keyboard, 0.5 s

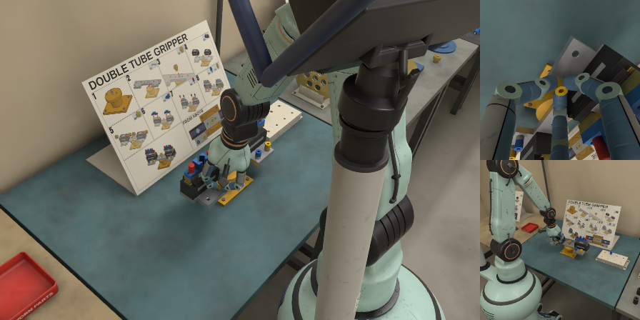R 20 796 756, -14 99 9, -78 -16 61, 9, tips 0 -12 146, 11 6 146, -11 6 146. Base. Camera 889, 6 69 72, 100 -8 0

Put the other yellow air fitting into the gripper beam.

> r3 z5 thumb 0 -10 4 index 16 8 8 middle -16 8 8
